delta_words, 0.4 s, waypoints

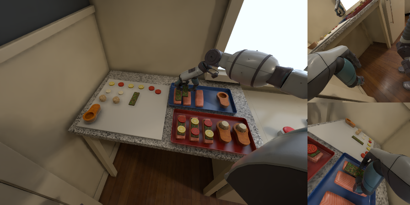R 197 572 657, 0 100 2, -98 0 19, 18, tips 24 31 133, 25 85 135, 8 54 86. L -319 755 27, 4 100 7, -58 8 -81, 35, tips 22 -30 153, 30 -85 155, 6 -86 154. Base. Head -25 46. Camera 1542, 0 72 69, 100 0 0

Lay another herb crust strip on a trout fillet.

R right 22 down 2 away 3 tipaway 0 close 2t500500500i500498499m500500501 L down 1 tipaway 0 close 1t500500500i501499499m500500500 B500500500 E500500
